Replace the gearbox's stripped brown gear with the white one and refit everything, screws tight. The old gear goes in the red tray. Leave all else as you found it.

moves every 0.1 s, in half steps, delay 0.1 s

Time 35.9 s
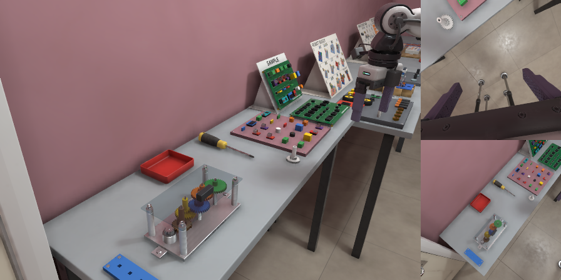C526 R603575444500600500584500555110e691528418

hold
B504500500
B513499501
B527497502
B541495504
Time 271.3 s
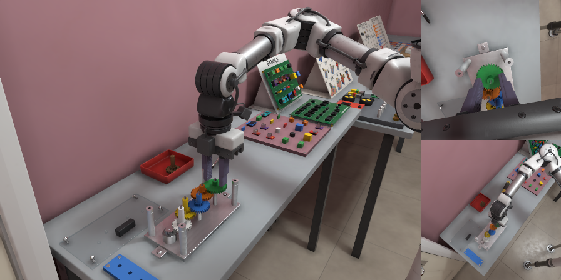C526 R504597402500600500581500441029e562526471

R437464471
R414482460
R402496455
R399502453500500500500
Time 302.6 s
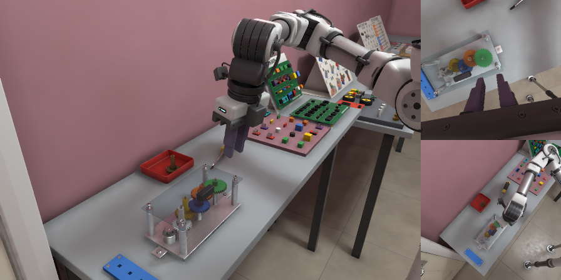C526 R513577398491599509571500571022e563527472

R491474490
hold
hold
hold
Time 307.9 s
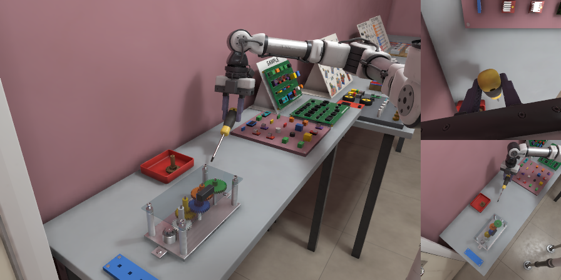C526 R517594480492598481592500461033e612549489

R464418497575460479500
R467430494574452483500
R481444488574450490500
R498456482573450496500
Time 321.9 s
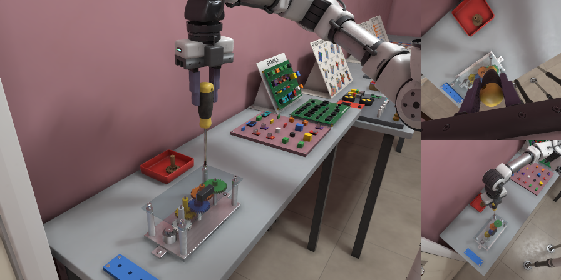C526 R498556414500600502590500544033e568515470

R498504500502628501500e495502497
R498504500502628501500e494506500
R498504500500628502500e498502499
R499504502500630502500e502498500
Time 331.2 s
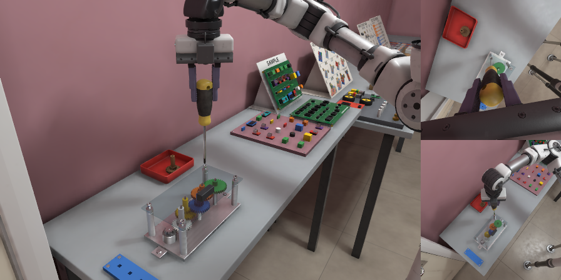C526 R498555414500600502598500520033e565520471

R502500501500374500500e507498502
R502498500500382500500
R500500500500422500500
hold
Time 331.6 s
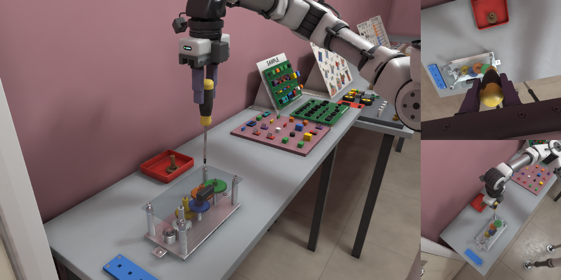C526 R499555414498600501550500587033e566521472

R500500500500494500500
hold
hold
R500502500
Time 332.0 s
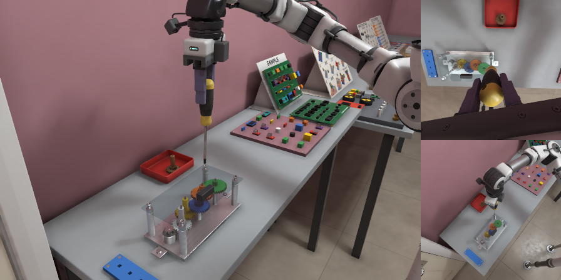C526 R499555414498600501536500593033e565523472

R500506500
R500510500
R500512500500508500500
R500508500500548500500
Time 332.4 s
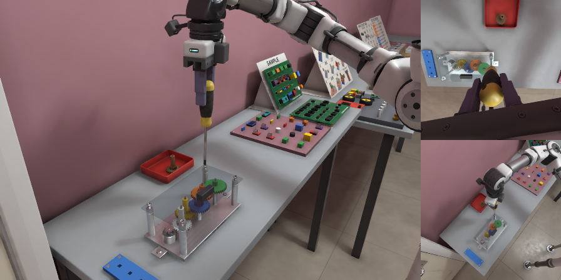C526 R499556414498600501536500593033e565523472

R500504498500594500500
R500504498500622500500e516452490
R498504500500626500500
R498504500500628500500
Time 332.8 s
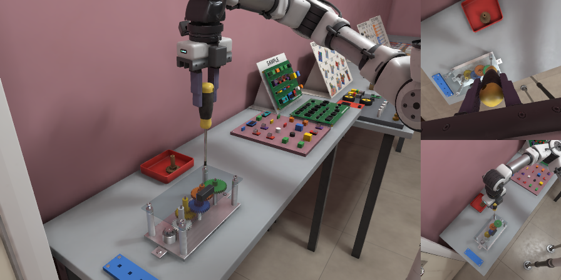C526 R499557414499600502578500562033e567518471

R498504500500628500500e502484493
R498504500502628500500e499492496
R498504500502626500500e494506500
R498504500502626501500e501494498
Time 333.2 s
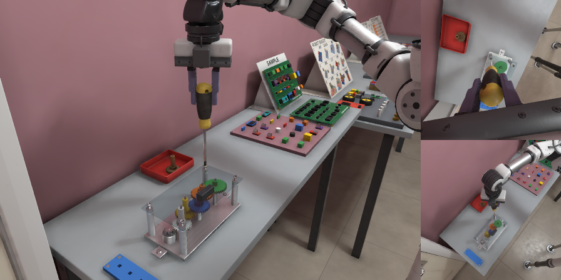C526 R498557414500600502600500490033e568512469

R499504502502628501500e500504502
R499504502500628500500e501506504
R499504502500628500500e501506504
R500504502502628500500e502500501
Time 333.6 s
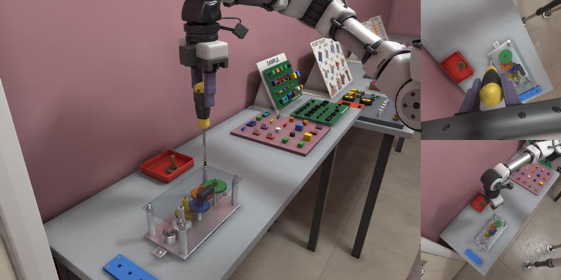C526 R498557414502600501547500412033e568512469

R500504502502628500500e505500503
R500504502502628500500e503508505
R500504502502626500500e505502505
R500504502502626500500e504508507
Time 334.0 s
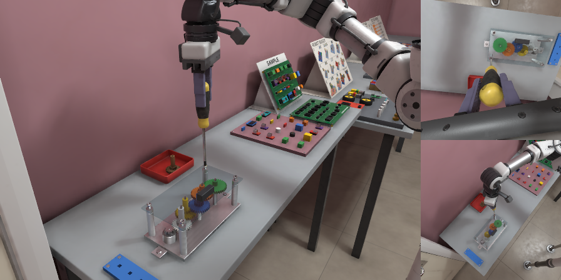C526 R498557414502600499462500408033e568513470

R502504501502628500500e505504505
R502504501502628500500e505506505
R502504501502628500500e509496502
R502504501502628500500e507496502
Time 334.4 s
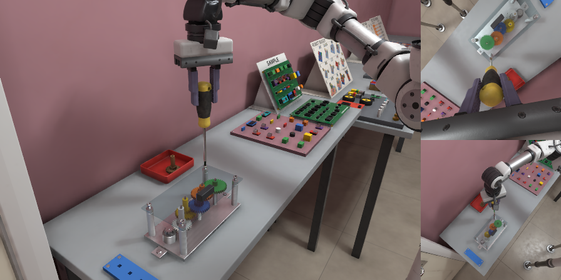C526 R498557415501600498404500470033e569513471

R502502501502618500500
R500496500500572500500e507486496
R500490500500516500500
R500488500502450500500
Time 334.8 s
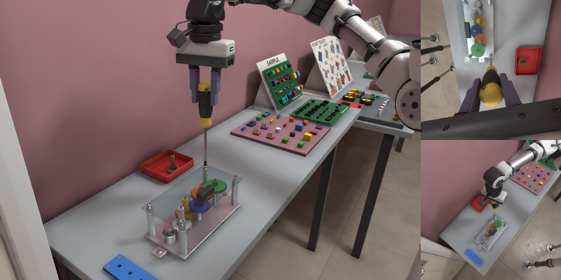C526 R499557415499600498410500543033e572511470

R500490500500402500500
R498498500500378498500
R498500500500374498500
R498500500500374500500
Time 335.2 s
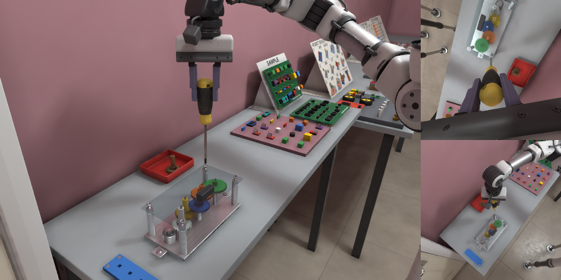C526 R499555415500600498400500491033e568516471

R498498499498374500500e484526502
R498500500498374500500e491506498
R500500498500374500500e495498497
R500500498500374500500e499492496
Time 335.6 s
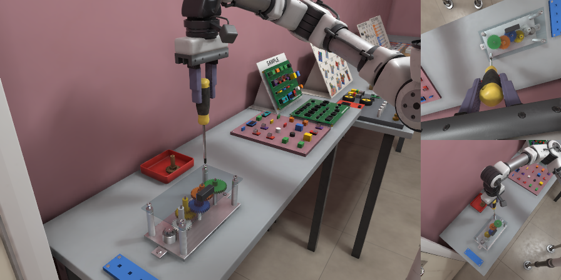C526 R498555415502600499442500418033e565521471

R500500498500374500500e497498497
R500500500498374500500e500496498
R501500498498374500500e498500499
R502498500500374500500e501492498
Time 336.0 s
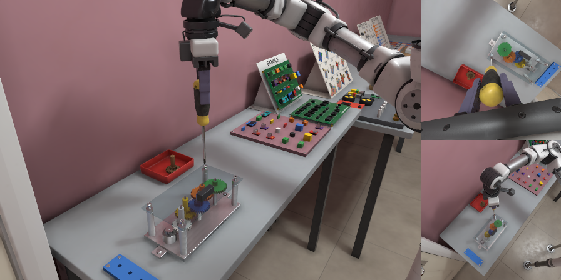C526 R498555414502600501525500403033e564520471

R500500498500374500500
R500500500500374498500e502496500
R500500500498374499500
R502498500498376500500e509490502
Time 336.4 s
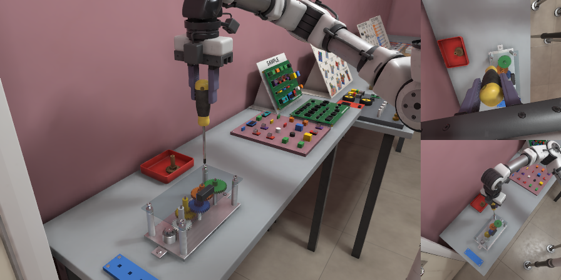C526 R498555414501600502590500457033e564521471

R502500500498374500500
R502500501500374500500e506492500
R502500500500374498500e500504502
R502498500500374500500e506492500
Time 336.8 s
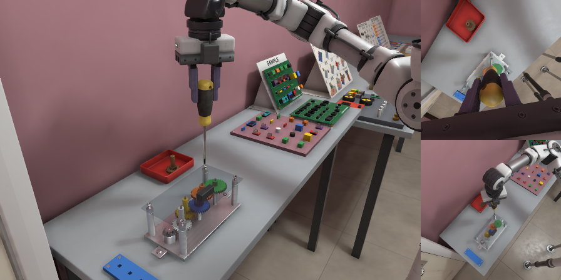C526 R498555414499600502591500541033e565521471

R500498500500382500500e503504503
R500500502500422500500
hold
R500500500500494500500
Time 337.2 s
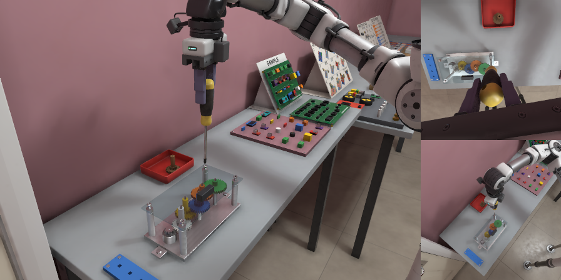C526 R499555414498600501539500592033e566521472

hold
hold
R500504498
R498508499
R500510498
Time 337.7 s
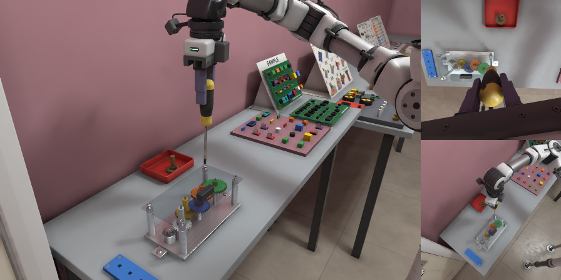C526 R499555414498600501536500593033e566521472

R500510500500508500500
R500508500500548500500
R498504500500594500500
R498504500500620500500
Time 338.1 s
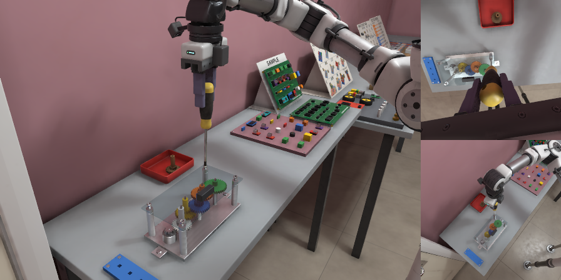C526 R499557414498600501547500589033e566521472

R498504500500626502500e519448487
R500504500500628502500e510470491
R498504500502630501500e504482493
R498504500502628500500e495500497
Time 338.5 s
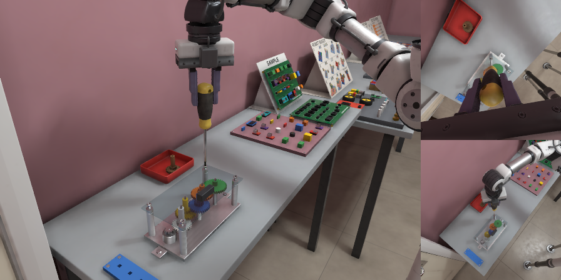C526 R498557414500600502599500513033e568513470

R498504500500628500500e499494496
R498504500502628501500e498502500
R498504500500628502500e500498500
R499504502500628500500e497510503
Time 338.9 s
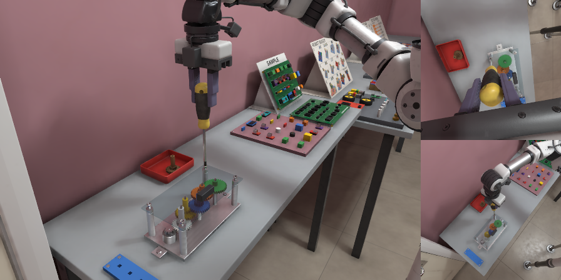C526 R498557414502600502573500432033e568512469

R499504502500628502500e504498501
R500504502502628501500e501506504
R500504502502628501500e503502503
R500504502500626500500e503508505
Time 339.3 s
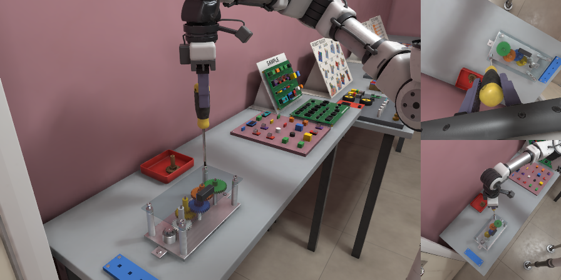C526 R498557414502600500494500400033e568512469

R501504504500628500500e507498502
R500504502502628500500e507500504
R500504502502628500500e503504505
R500504502502626500500e505500503
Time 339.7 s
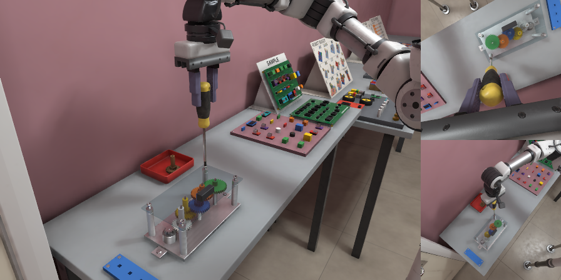C526 R498557415501600498419500441033e569513470

R502504501502628500500e505506505
R502504500502628500500e509494502
R502502500502618500500
R502496500500574500500
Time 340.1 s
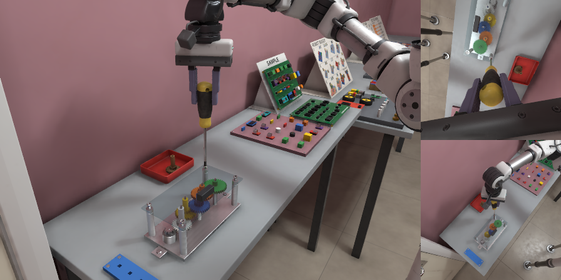C526 R498557415500600498403500524033e570513471

R500490500500516500500
R498488500500450500500
R498492500500402500500e477540508
R500496500500378500500e475546508
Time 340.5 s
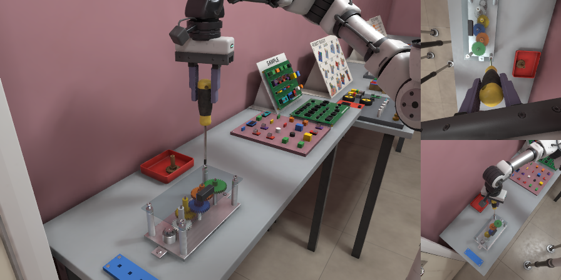C526 R498555415499600498403500523033e571510470

R500500500500374500500e479536505
R498500500500374500500
R498500499500374500500
R498500499500374500500e485518498
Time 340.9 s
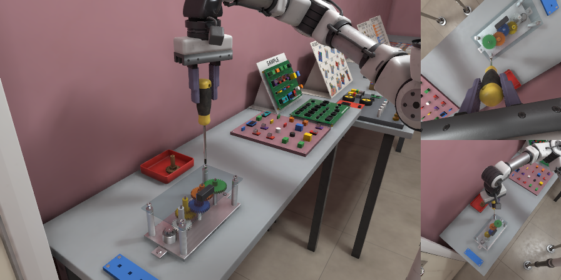C526 R498555415501600498419500441033e567518471

R500500498500374498500e491508496
R500498498500374500500e499494496
R500498498498374500500e498500499
R500500500498376500500e501492498
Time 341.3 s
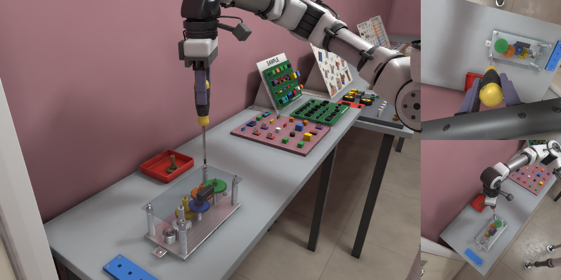C526 R498555414502600500493500400033e564521471

R500500500498374499500e498500499
R500500500500374500500e501492498
R501500498500374500500e498502500
R502500500500374500500e500502502
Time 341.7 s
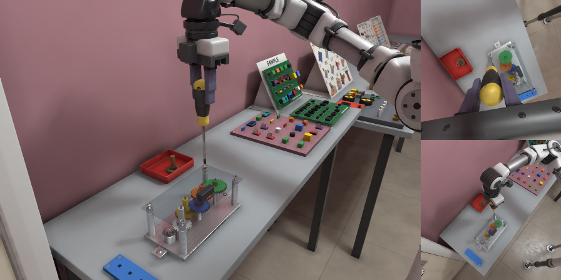C526 R498555414501600502571500430033e564520471

R502500500498374499500e500504502
R500498500498374499500e504498501
R502498500498374500500e504498501
R502498500500374500500e501508504
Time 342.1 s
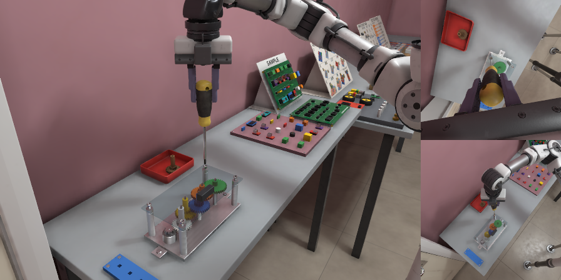C526 R498555414500600502600500509033e565520471

R502500500500374500500e505502505
R500500500500374500500e503504503
R500500502500382500500e509492502
R500500500500422500500
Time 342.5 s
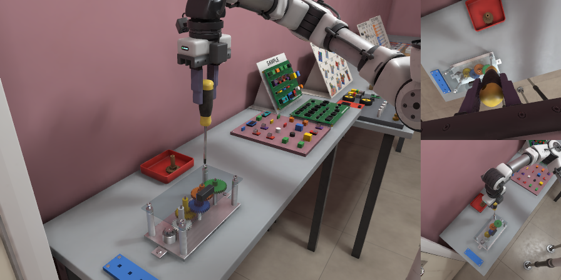C526 R499555414498600501557500582033e565521472

R500500500500466500500
hold
hold
R500502500
R500506500
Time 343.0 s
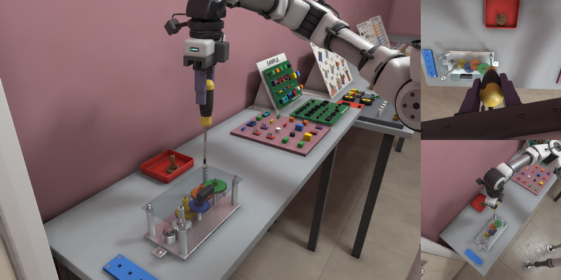C526 R499555414498600501536500593033e566521472

R500512500
R500514500500508500500
R500510500500546500500e508482498
R500506500500588500500
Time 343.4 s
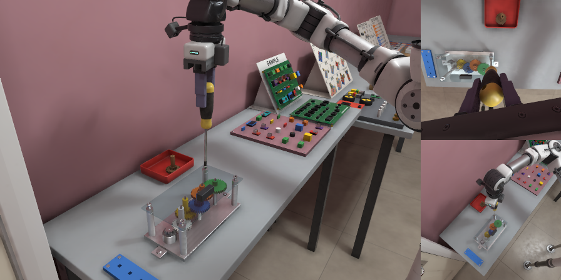C526 R499557414498600501537500593033e566521472

R500506500500616500500
R498506500500622500500
R498506500500622500500e502482491
R498506500500622500500
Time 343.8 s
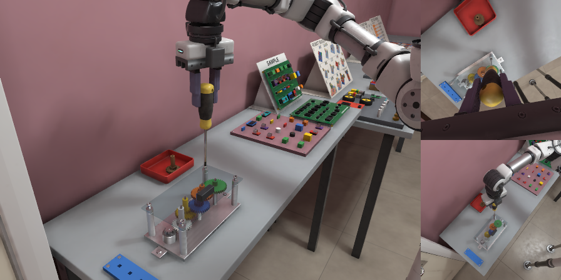C526 R498557414499600502588500548033e569513470

R498506500502622500500e493504498
R498506500500622500500e495500497
R498506500502622500500e492512502
R498506500500622500500
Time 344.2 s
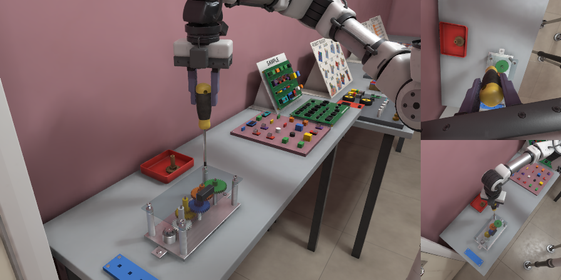C526 R498557414501600502595500468033e568512469

R498506500502622501500e499508502
R499506502500616502500
R499506502500578500500
R499506502500536500500e502498501
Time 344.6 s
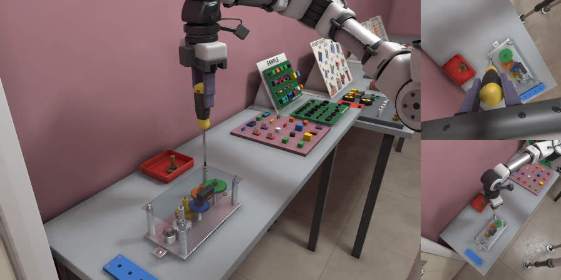C526 R498557414502600501542500409033e568512469

hold
hold
hold
R500506502500542500500e500504502
